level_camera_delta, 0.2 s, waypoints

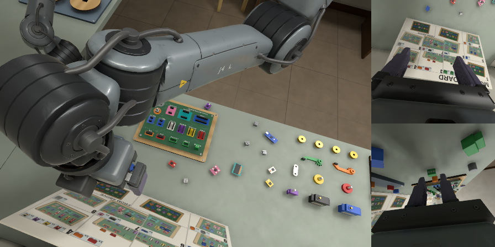R -163 670 402, 65 71 -28, 39 0 92, 31. L -93 378 92, 0 100 0, 96 0 -29, 94. Base. Camera 703, 7 89 45, 100 -8 0

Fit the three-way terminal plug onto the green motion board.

R500510500500500500500 L500500500 B500500500
